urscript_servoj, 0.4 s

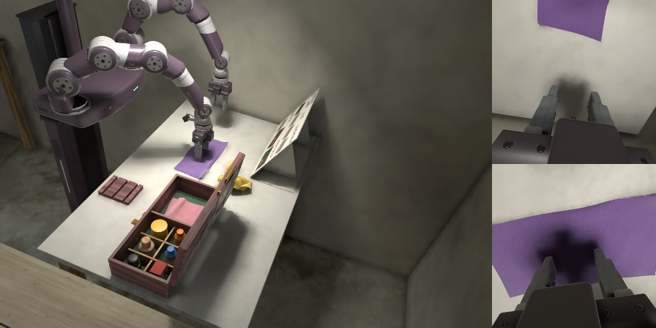R joints -34 58 24 65 0 33 36, 457 75 29, 0 0 -100, -3 -100 0, 58. L joints 15 24 39 88 0 29 -105, 436 291 133, 1 0 -100, -100 0 -1, 44. Torso joints 766. Base. Camera 972 -1059 1060, -20 73 -66, 93 35 11
servoj([-0.5870, 1.0091, 0.4230, 1.1296, -0.0050, 0.5734, 0.6218]) # right
rq_move(99) # right
servoj([0.2633, 0.4183, 0.6787, 1.5294, 0.0012, 0.5052, -1.8351]) # left
rq_move(134) # left
set_torso([0.766])
set_base([0.000, 0.000, 0.0000])

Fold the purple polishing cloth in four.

servoj([-0.5877, 1.0436, 0.4246, 1.1079, -0.0053, 0.5561, 0.6224]) # right
set_base([0.000, 0.000, 0.0001])
